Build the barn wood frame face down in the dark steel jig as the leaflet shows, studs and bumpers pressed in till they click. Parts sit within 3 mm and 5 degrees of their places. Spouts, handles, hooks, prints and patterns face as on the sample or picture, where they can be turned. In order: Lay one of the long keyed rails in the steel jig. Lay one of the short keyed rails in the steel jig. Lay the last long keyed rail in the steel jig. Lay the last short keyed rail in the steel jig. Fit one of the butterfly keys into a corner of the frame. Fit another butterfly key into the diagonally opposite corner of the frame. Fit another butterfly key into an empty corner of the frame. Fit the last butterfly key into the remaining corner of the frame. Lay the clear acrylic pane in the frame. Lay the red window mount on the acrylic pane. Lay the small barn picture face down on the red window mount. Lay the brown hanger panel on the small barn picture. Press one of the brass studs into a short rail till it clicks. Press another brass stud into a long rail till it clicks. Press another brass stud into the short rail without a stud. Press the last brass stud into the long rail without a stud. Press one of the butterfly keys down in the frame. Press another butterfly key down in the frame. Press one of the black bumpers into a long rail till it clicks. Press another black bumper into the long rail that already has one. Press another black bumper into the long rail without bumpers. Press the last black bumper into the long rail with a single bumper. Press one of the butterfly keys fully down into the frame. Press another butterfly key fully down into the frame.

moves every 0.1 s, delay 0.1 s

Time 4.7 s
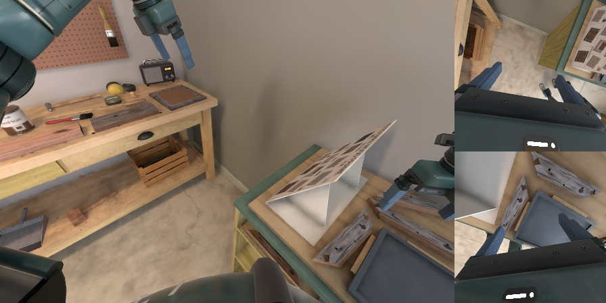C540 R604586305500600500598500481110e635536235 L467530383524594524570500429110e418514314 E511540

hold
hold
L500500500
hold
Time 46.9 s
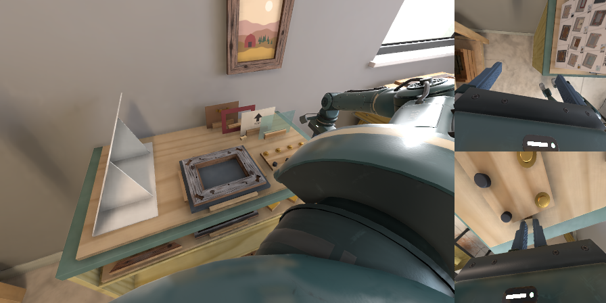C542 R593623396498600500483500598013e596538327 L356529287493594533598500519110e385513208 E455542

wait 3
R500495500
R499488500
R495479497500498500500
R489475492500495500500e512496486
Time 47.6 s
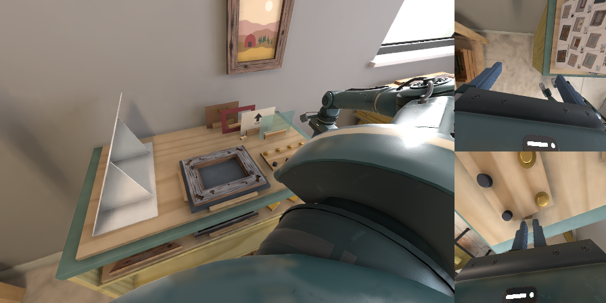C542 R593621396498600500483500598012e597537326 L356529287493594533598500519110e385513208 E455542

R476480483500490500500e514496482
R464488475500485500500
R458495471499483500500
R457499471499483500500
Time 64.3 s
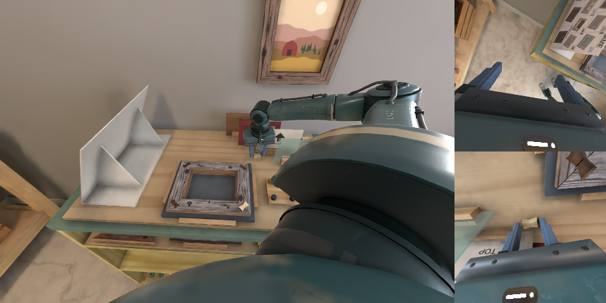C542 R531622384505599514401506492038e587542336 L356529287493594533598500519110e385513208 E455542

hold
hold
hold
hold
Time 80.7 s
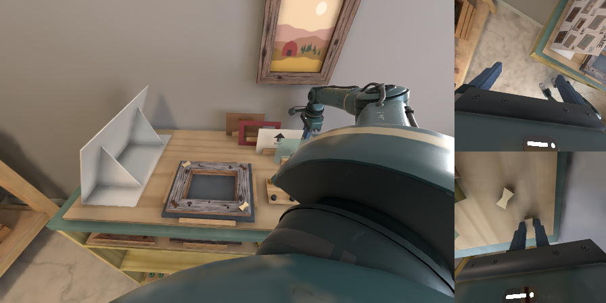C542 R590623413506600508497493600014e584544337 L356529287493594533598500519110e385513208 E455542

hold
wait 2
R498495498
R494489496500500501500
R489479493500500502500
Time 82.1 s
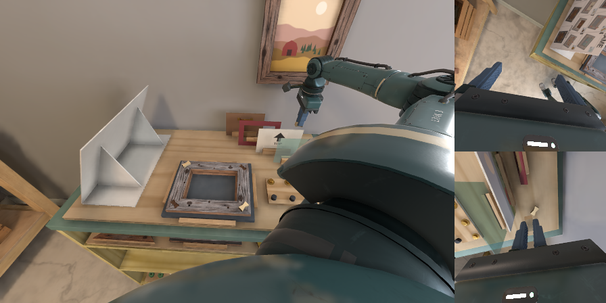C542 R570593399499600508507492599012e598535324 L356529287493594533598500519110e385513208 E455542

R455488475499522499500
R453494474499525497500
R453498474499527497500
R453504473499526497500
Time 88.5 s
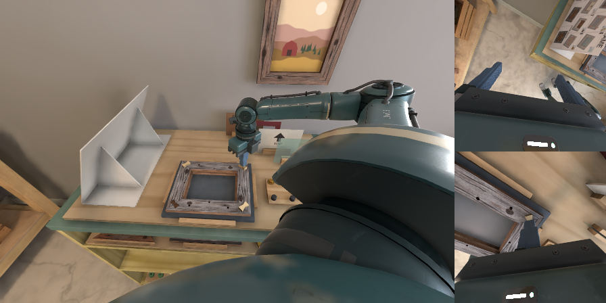C542 R514614362499600499575501567000e584543337 L356529287493594533598500519110e385513208 E455542

R500502500
R500505500
R500509500
R501512499
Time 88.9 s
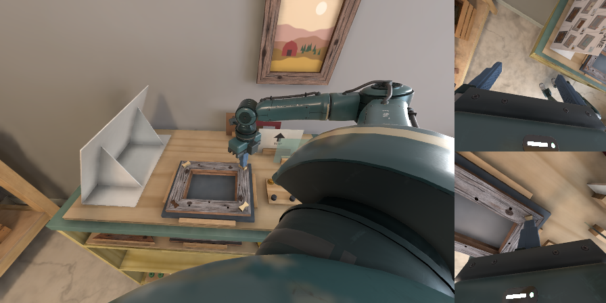C542 R514616362499600499575501567000e584543337 L356529287493594533598500519110e385513208 E455542

R502514499
R503519498
R503521498
hold
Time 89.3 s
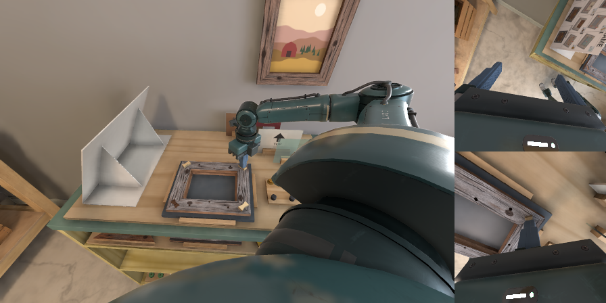C542 R514617363498600500575502566000e584543338 L356529287493594533598500519110e385513209 E455542

hold
R503517499
R502512499
R502505499
R501497500
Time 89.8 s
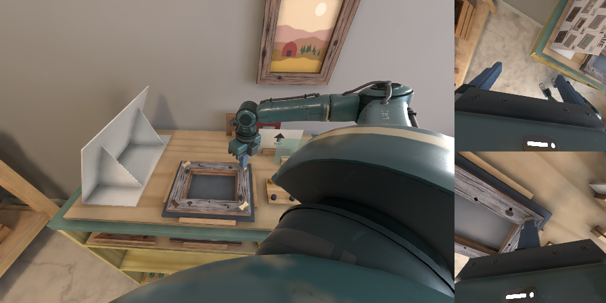C542 R514616362498600500575502566000e584543338 L356529287493594533598500519110e385513209 E455542

R500492500
R499490500
R500494499
hold
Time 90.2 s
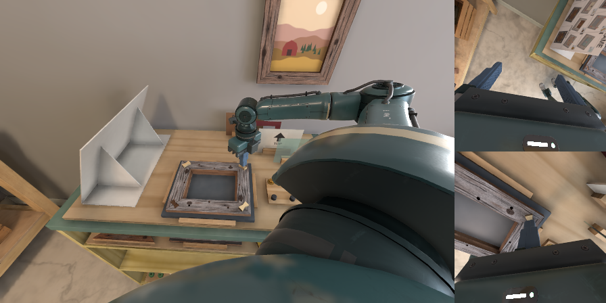C542 R514614362499600499575501567000e584543337 L356529287493594533598500519110e385513208 E455542

hold
hold
R502496502
R505491504
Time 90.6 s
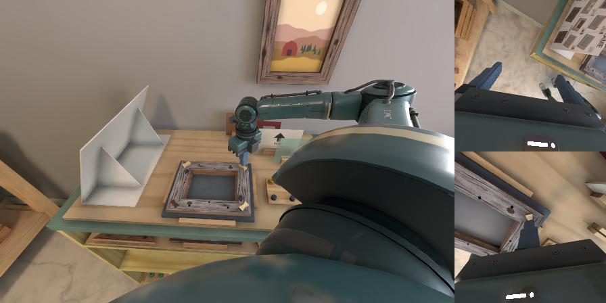C542 R514613362499600499575501567000e585543337 L356529287493594533598500519110e385513208 E455542

R510482508
R515475512
R520469516
R526467520500500500524
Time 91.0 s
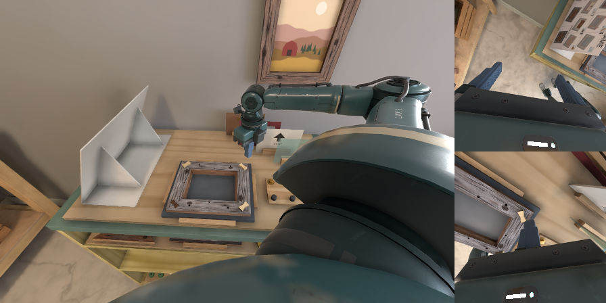C542 R520604366499600499575501567000e587540335 L356529287493594533598500519110e385513208 E455542

R531472525500500501500
R534479529499500501500
R536486530499500501500
R538490532499500501500
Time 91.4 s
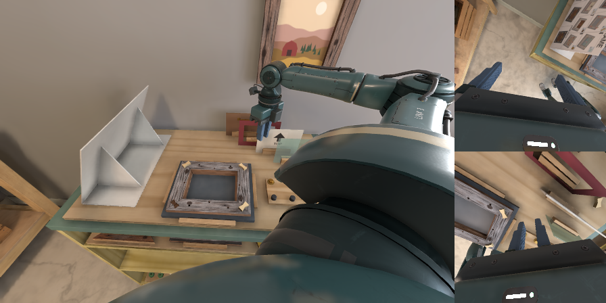C542 R533593377497600498574503567024e593537330 L356529287493594533598500519110e385513208 E455542

R539493532499500501500
R538496532499500501500
R538501531499500501500
R539506530499500501500
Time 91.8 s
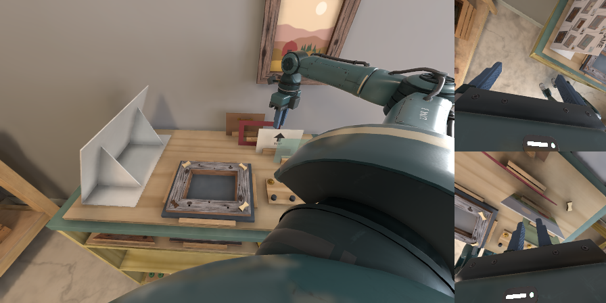C542 R550590392494600496574507567024e593536329 L356529287493594533598500519110e385513208 E455542

R539515527
R537523523500499500500
R532533516500500500500
R526539510500500500500
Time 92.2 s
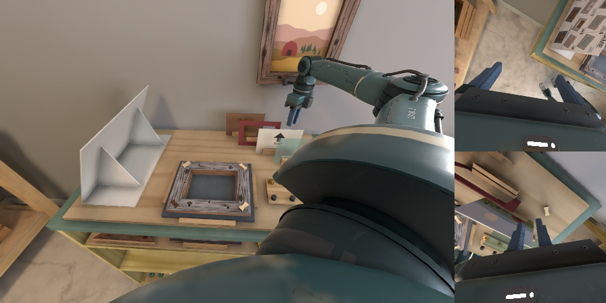C542 R566598403493600495574509567024e591538332 L356529287493594533598500519110e385513208 E455542

R522537506
R517532504
R512522502
R507513501
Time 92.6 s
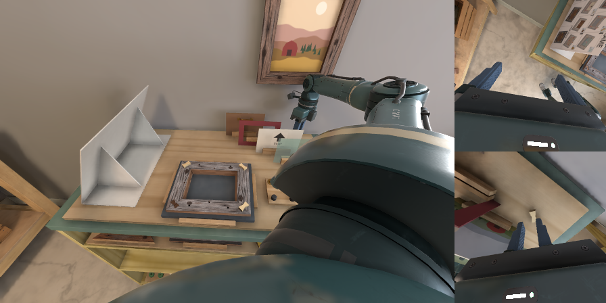C542 R575613405493600495574509567024e588541335 L356529287493594533598500519110e385513208 E455542

R503506501
hold
R500500500
hold
hold
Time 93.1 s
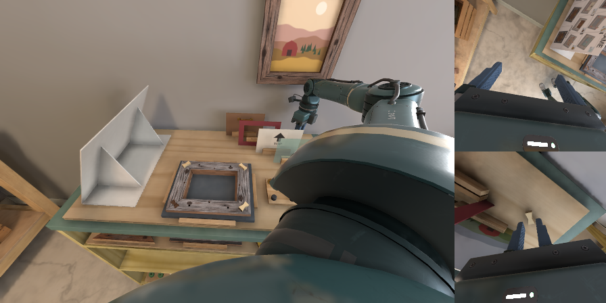C542 R576615406493600495574509567024e587542335 L356529287493594533598500519110e385513208 E455542

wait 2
R499504500
R499508500
R499513500500499500500
R499515500
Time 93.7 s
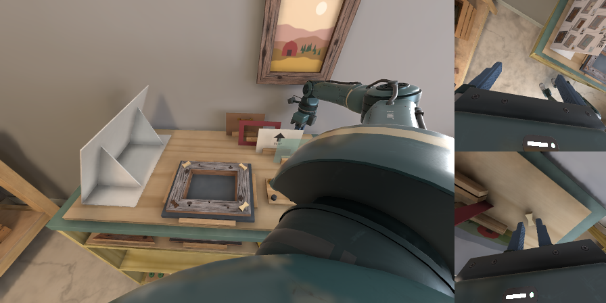C542 R576618406493600495574508567024e587543336 L356529287493594533598500519110e385513208 E455542

R499513499
R499510499
R500505500
hold
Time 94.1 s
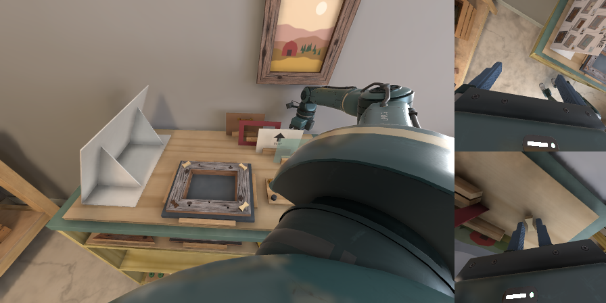C542 R576623405493600495574508567024e585544336 L356529287493594533598500519110e385513208 E455542

R500500500
R500500500500500500476
R500500500
hold
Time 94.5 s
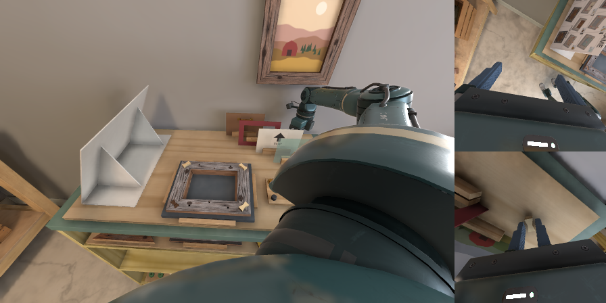C542 R576623405493600495574508567017e585544337 L356529287493594533598500519110e385513208 E455542

hold
hold
hold
R498494500
R496487499
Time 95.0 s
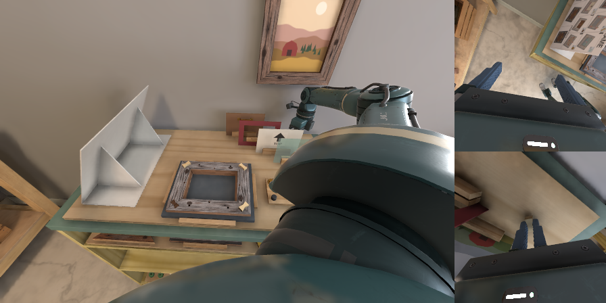C542 R576623405493600495574508567012e585544336 L356529287493594533598500519110e385513208 E455542

R492476498
R489465498
R485455497
R482452496
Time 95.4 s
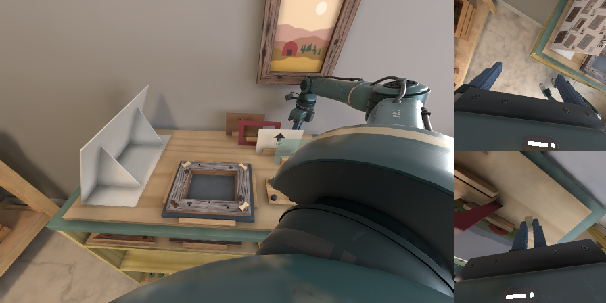C542 R572610405493600495574508567012e588541334 L356529287493594533598500519110e385513208 E455542

R477454492
R471460486
R464471479
R458482474
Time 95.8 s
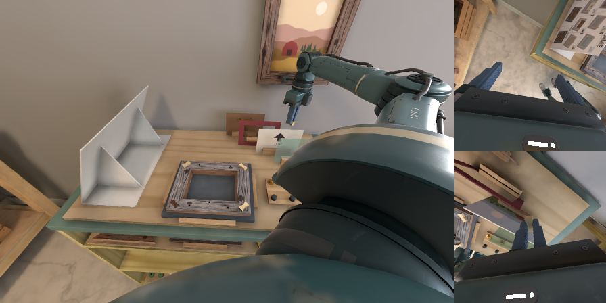C542 R561591400493600496573508567012e591537332 L356529287493594533598500519110e385513208 E455542

R456493471
R456501468499500501500
R456507467
R457510468
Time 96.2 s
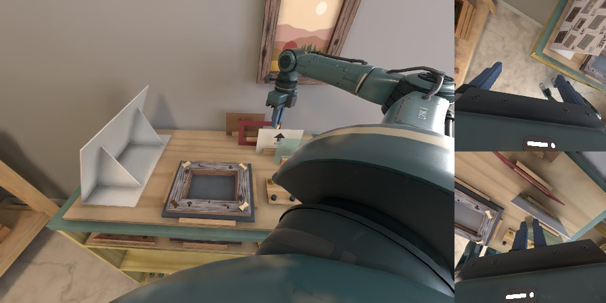C542 R542588386494600495573508567012e593536330 L356529287493594533598500519110e385513208 E455542

R457512468
R457512467
R457512467
R457512468
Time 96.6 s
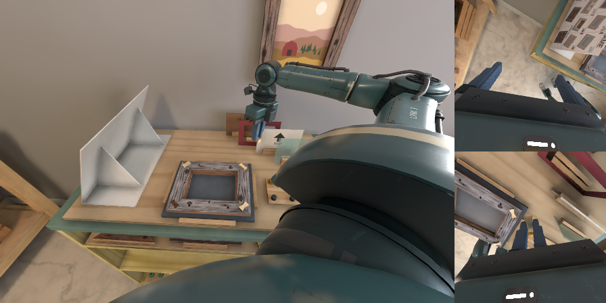C542 R523593372494600495573508567012e591538332 L356529287493594533598500519110e385513208 E455542

R458512469
R458512468
R458512467499500501500e474512517
R458512468
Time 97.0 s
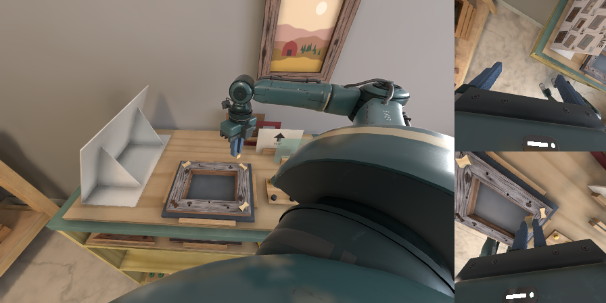C542 R505599357494600494573509567012e582543339 L356529287493594533598500519110e385513208 E455542

R458511469
R458512468
R458512468
R458512468
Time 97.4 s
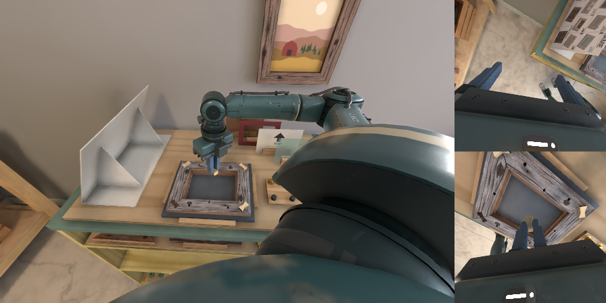C542 R486604343494600493573509567012e568550346 L356529287493594533598500519110e385513208 E455542

R458512468499500500500e455515509
R458512469
R462510473
R467509476
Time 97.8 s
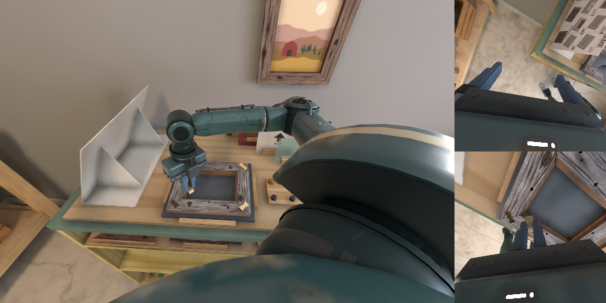C542 R468609329494600493573509567012e548558350 L356529287493594533598500519110e385513208 E455542

R477507485
R485505492
R493502497
hold
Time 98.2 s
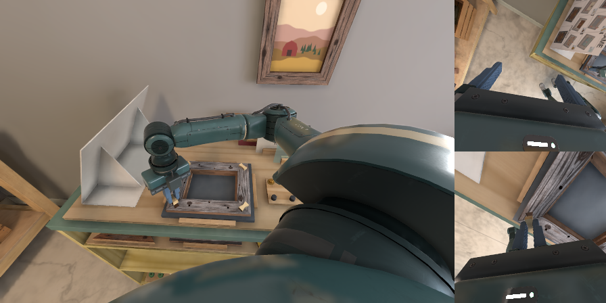C542 R459612323494600493573509567012e535562349 L356529287493594533598500519110e385513208 E455542

hold
hold
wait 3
R500505500
R500509500
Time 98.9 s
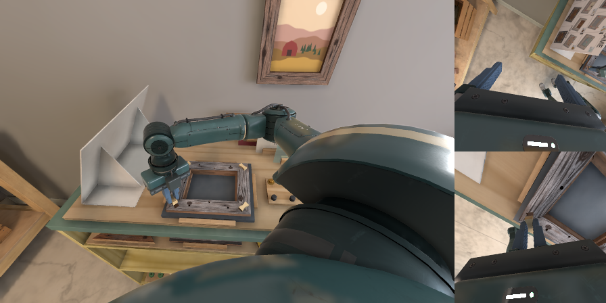C542 R459612323494600493573509567012e535562349 L356529287493594533598500519110e385513208 E455542

R501510500501500500500
R501509500
R500508500
R500507500
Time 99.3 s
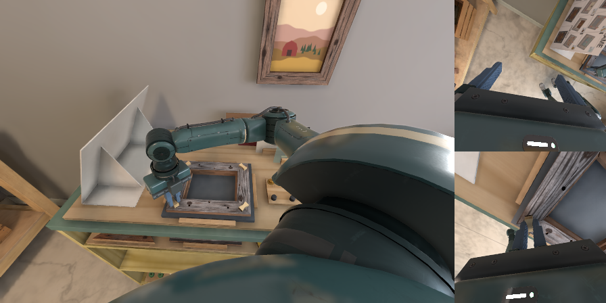C542 R459616323494600494573509567012e535564349 L356529287493594533598500519110e385513208 E455542

R501509500
R501511500
hold
hold
R501513500
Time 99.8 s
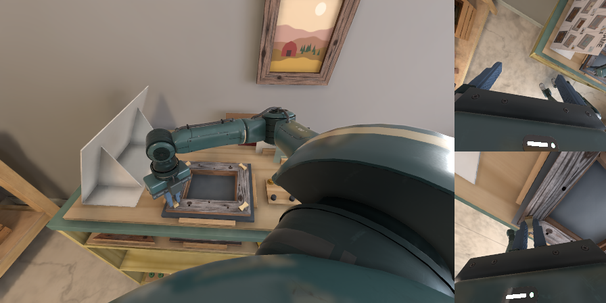C542 R459616324494600494573509567012e535564349 L356529287493594533598500519110e385513209 E455542

R502515500
R502518500
R502519500
R503519500
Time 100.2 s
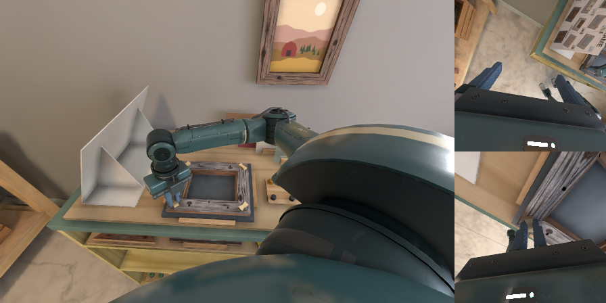C542 R459616324493600494573509567013e535564349 L356529287493594533598500519110e385513209 E455542

hold
hold
hold
R502514499
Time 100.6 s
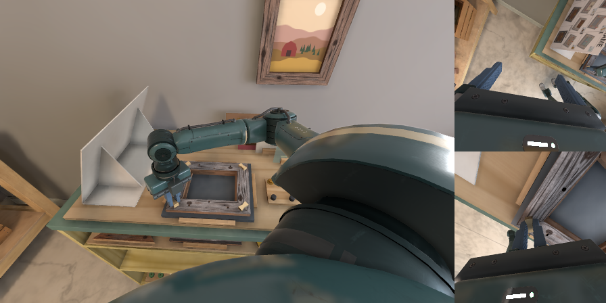C542 R459616324492600494573510567012e535564349 L356529287493594533598500519110e385513209 E455542

R501509499
R500505499
R500501499499500499512
R500500499
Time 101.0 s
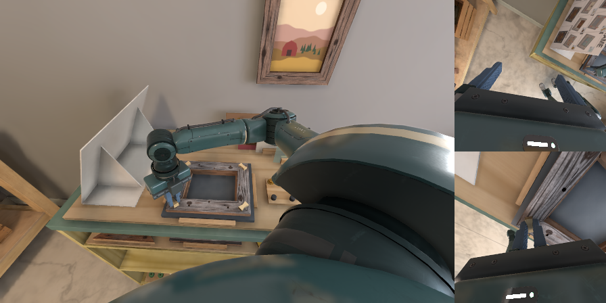C542 R459616324493600494573509567012e535564348 L356529287493594533598500519110e385513208 E455542

hold
hold
hold
R500497500
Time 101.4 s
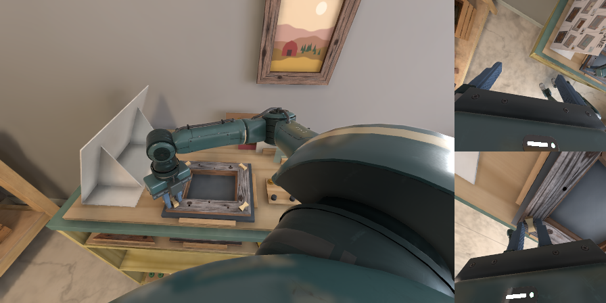C542 R459616323494600493573509567024e535564348 L356529287493594533598500519110e385513208 E455542

R500495500
R500494500502500498500
R500494501505500496500
R499496500505500496500
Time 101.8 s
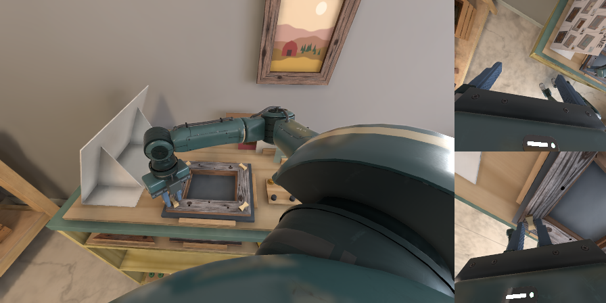C542 R459614323496600495574506567024e534564349 L356529287493594533598500519110e385513208 E455542

R500499500503500497500
hold
hold
R500500500500500500476
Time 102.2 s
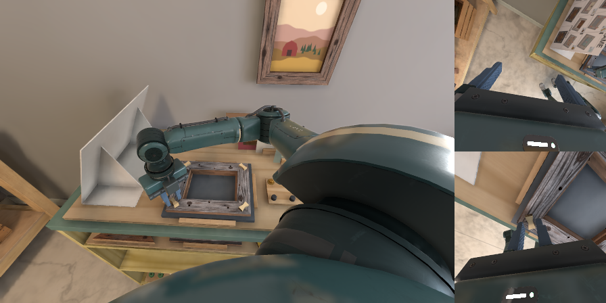C542 R459613323499600499574501567024e531563349 L356529287493594533598500519110e385513208 E455542

hold
hold
hold
hold
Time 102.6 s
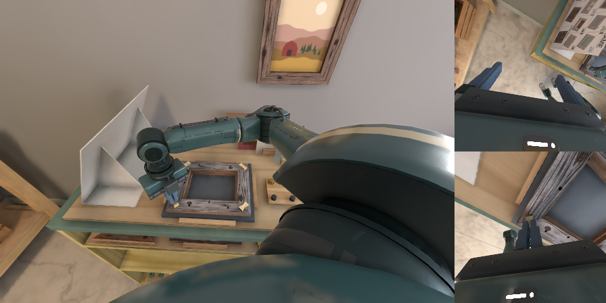C542 R459613323499600500574501567000e531563349 L356529287493594533598500519110e385513208 E455542

hold
R500501500
R500503500
R500505500
R500507500
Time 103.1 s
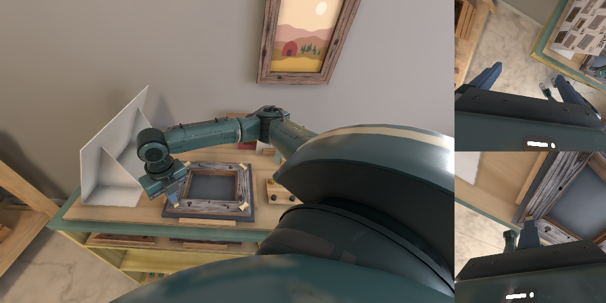C542 R459614323499600499574501567000e531563349 L356529287493594533598500519110e385513208 E455542

R501509500
R501514500
R503519500
R503522501e503505499
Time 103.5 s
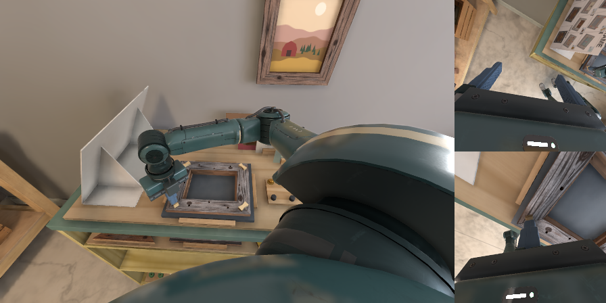C542 R459615324499600499574501568000e531564349 L356529287493594533598500519110e385513209 E455542

R504524501
R504521501
hold
hold
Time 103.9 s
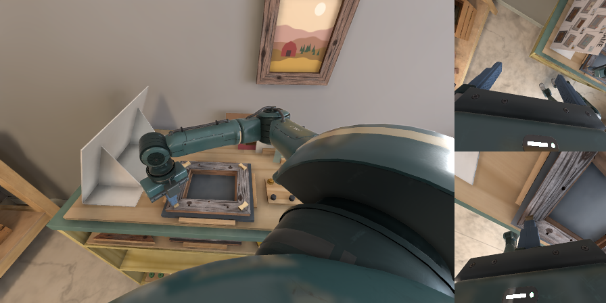C542 R459616324498600500574501568000e531563349 L356529287493594533598500519110e385513209 E455542

R504523501
R504524501
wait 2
R504520501
R499502502500500500510
R499502502500500500505
hold
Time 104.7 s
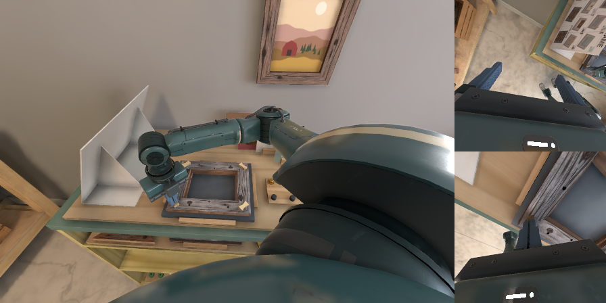C542 R459615323498600501574501568006e531563348 L356529287493594533598500519110e385513208 E455542

hold
hold
hold
hold
hold
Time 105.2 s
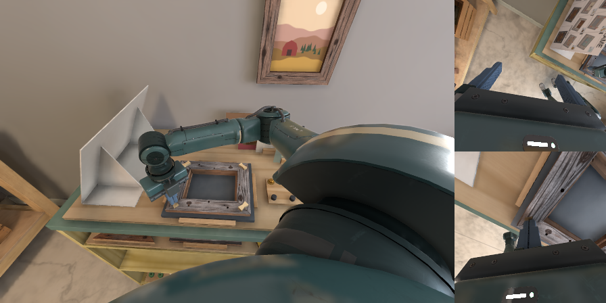C542 R459616324498600501574501568000e531563349 L356529287493594533598500519110e385513208 E455542

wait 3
R500500499
R500497499
R500494500 L500501500
R500493500
R500495500
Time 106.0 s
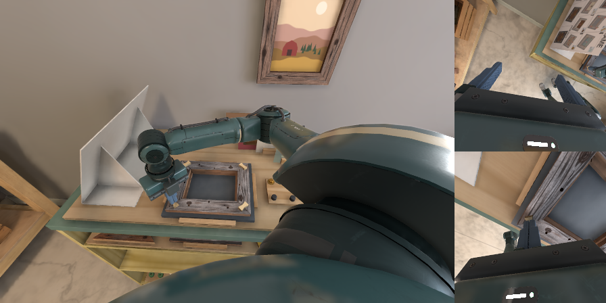C542 R459614324498600500574501568000e531563349 L356529287493594533598500519110e385513208 E455542

hold
hold
hold
R500495500
R502489501500500500516
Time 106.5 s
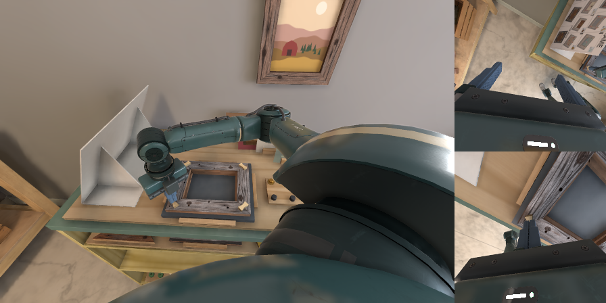C542 R459613324498600500574501568000e531562349 L356529287493594533598500519110e385513208 E455542

R511483505500498500500
R522480510500495500500
R535483516500493500500
R544488521500491500500
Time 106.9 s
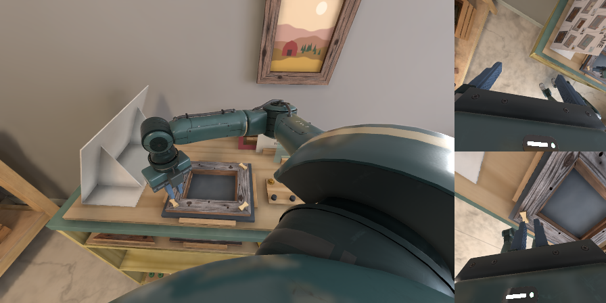C542 R464606326498600500571501570016e536559350 L356529287493594533598500519110e385513208 E455542

R548491522499490499500
R548492522499490499500
R548492522500490499500
R548493521500491499500
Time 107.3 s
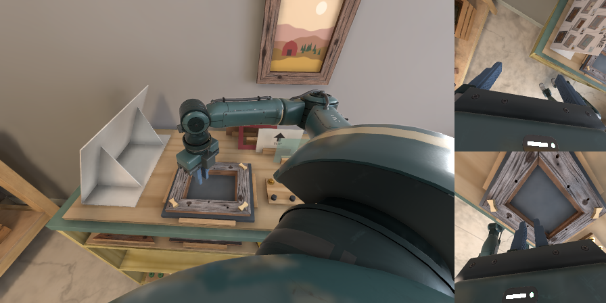C542 R484602335497600499560502580016e560552348 L356529287493594533598500519110e385513208 E455542

R549493522500490499500
R548492522500490500500
R548492522500490500500
R548492522500490499500
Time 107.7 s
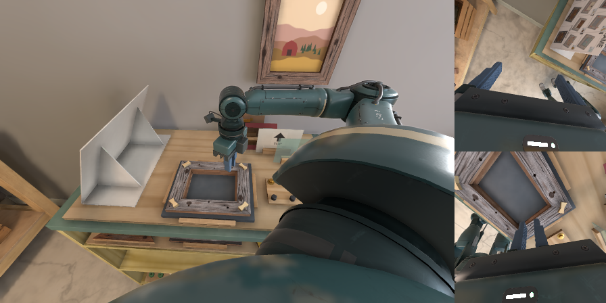C542 R505598345497600499548502588016e582543339 L356529287493594533598500519110e385513208 E455542

R548492522500490499500
R548492523500490499500
R548493522500490499500e523485472
R548493522500490499500e519489474
